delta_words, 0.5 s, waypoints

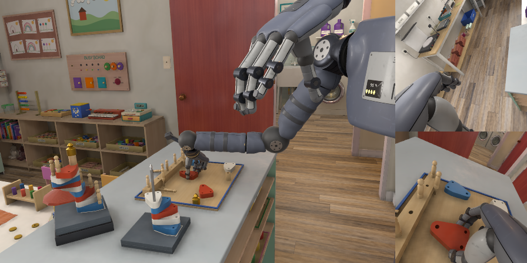R -51 515 1221, -22 97 14, 54 0 84, 44, tips 15 18 124, 24 76 125, 6 76 125, -10 40 62, -21 40 56. L 110 75 425, 0 100 0, 95 0 32, 96, tips 15 12 123, 21 -106 124, 4 -106 125, -13 -107 122, -28 -104 102. Base. Camera 541, -1 26 96, 100 5 0

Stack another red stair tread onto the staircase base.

R left 2 up 36 near 6 tipaway 0 close 15t504542484i498477494m500478492r500500496l500501497 L right 1 up 1 B500500499
